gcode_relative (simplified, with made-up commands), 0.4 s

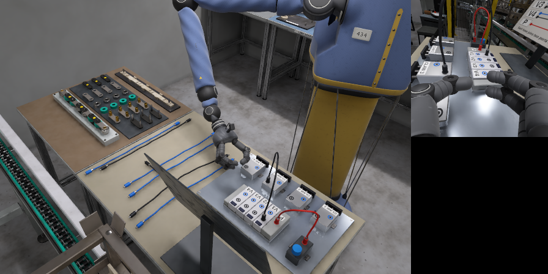R 566 -405 120, 65 66 -38, 74 -65 16, 22, tips 0 -23 159, 15 21 160, -15 22 160. Base. Camera 1529 -247 1087, -73 -23 -65, -31 95 2

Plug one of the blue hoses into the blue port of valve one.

G91 G1 X42.4 Y-65.2 Z10.5 A-11.2 B5.3 C10.5 S22.2
